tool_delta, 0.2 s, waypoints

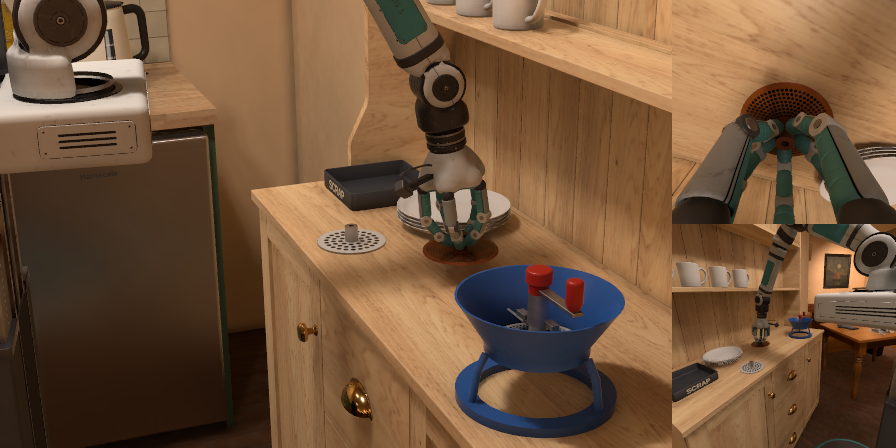R 179 604 1591, 15 99 5, 26 -9 96, 16, tips 0 -15 146, 16 -5 146, 11 14 146, -9 13 147, -13 -5 147. Base. Camera 666, -1 34 94, 100 3 0

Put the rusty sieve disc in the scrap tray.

R526549474500501500485t500515491i479506487m486482486r513481486l522509485 B500500500
